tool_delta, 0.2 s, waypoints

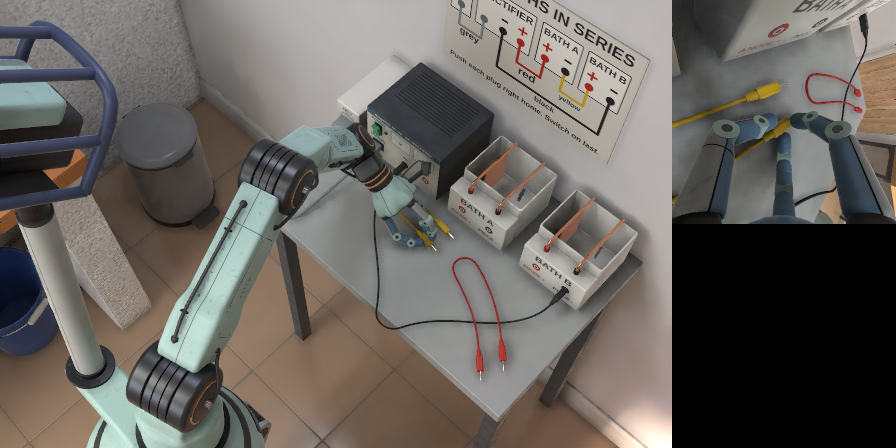R 123 1532 869, 59 67 -45, -26 -37 -89, 18, tips 0 -17 146, 14 9 146, -15 8 147. Base. Camera 2391, -4 86 51, 100 4 0

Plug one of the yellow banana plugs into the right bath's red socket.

R499499501500500500494t500502501i497498500m503498500 B500500500
